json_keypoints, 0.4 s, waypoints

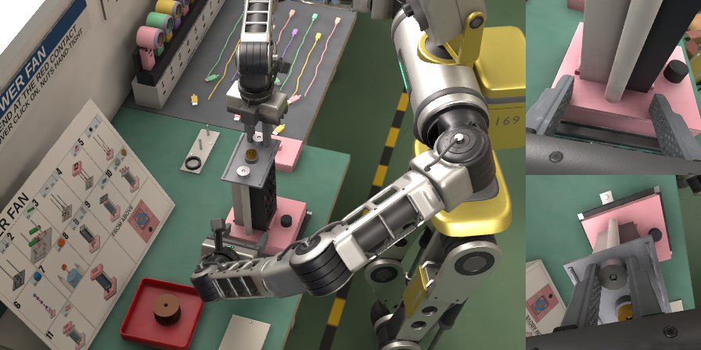R 384 -38 241, 0 1 -100, -88 47 0, 25. L 426 63 60, -35 -84 -41, -92 38 0, 73. Base. Camera 413 1163 1459, -2 -67 -74, -100 7 -4
{"right": {"points": [384.2, -38.4, 360.8, 404.0, -48.2, 240.8, 364.6, -27.3, 240.9]}, "left": {"points": [467.9, 164.7, 108.5, 383.5, 80.9, 59.5, 469.1, 45.7, 59.7]}, "base": [0.0, 0.0, 0.000]}

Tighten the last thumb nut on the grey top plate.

{"right": {"points": [384.7, -37.9, 360.8, 387.2, -47.4, 240.8, 383.1, -27.9, 240.8]}, "left": {"points": [466.8, 165.2, 103.9, 382.8, 82.2, 53.1, 468.4, 47.0, 53.3]}}
